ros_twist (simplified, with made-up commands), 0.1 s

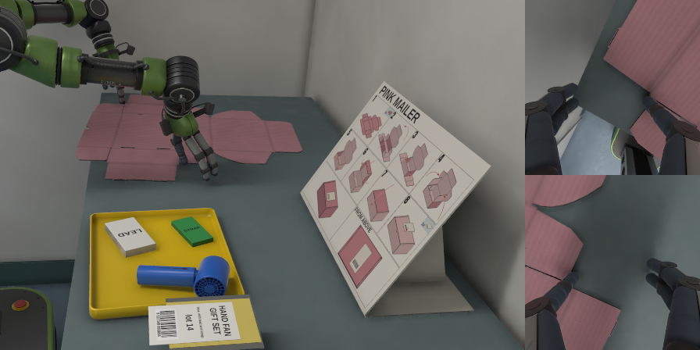R 580 -181 24, 33 -2 -94, 30 -94 13, 95, tips 0 -57 145, 12 55 147, -12 55 147. L 457 371 24, 18 18 -97, 26 -96 -13, 90, tips 0 52 146, 12 -56 146, -12 -56 146. Base. Camera 289 -1366 584, 32 84 -43, 94 -32 9

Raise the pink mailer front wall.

right_twist: {linear: {x: 0.070, y: -0.065, z: 0.000}, angular: {x: 0.00, y: 0.00, z: 0.00}}
right_gripper: {position: 0.095}
right_thumb: {thumb_x: 0.000, thumb_y: 0.000, thumb_z: 0.000}
right_index: {index_x: 0.000, index_y: 0.000, index_z: 0.000}
right_middle: {middle_x: 0.000, middle_y: 0.000, middle_z: 0.000}
left_twist: {linear: {x: -0.079, y: -0.112, z: 0.001}, angular: {x: 0.00, y: 0.01, z: -0.33}}
left_gripper: {position: 0.101}
left_thumb: {thumb_x: 0.000, thumb_y: 0.011, thumb_z: -0.005}
left_index: {index_x: 0.000, index_y: 0.000, index_z: 0.000}
left_middle: {middle_x: 0.000, middle_y: 0.000, middle_z: 0.000}
cmd_vel: {linear: {x: 0.000, y: 0.000}, angular: {z: 0.00}}
